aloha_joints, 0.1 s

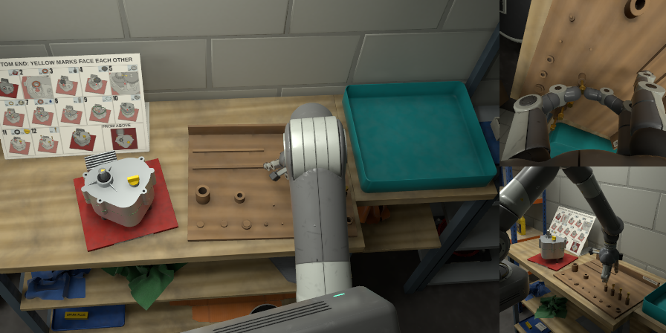R joints 2 43 -13 102 4 43 -55, 599 -118 81, 0 0 -100, 94 35 0, 4, tips 0 -15 158, 30 103 173, 0 12 160, -30 108 170. Torso joints 865. Base. Camera -160 240 1441, 52 -15 -84, -21 -98 4
[0.030, 0.747, -0.235, 1.778, 0.067, 0.751, -0.962, 0.02, 0.000, -0.015, 0.158, 0.030, 0.103, 0.173, 0.000, 0.012, 0.160, -0.030, 0.108, 0.170, 0.865, 0.000, 0.000, 0.000]

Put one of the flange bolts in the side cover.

[0.034, 0.726, -0.236, 1.778, 0.059, 0.779, -0.966, 0.00, 0.000, -0.010, 0.155, 0.030, 0.108, 0.169, 0.000, 0.004, 0.156, -0.030, 0.106, 0.171, 0.865, 0.000, 0.000, 0.000]
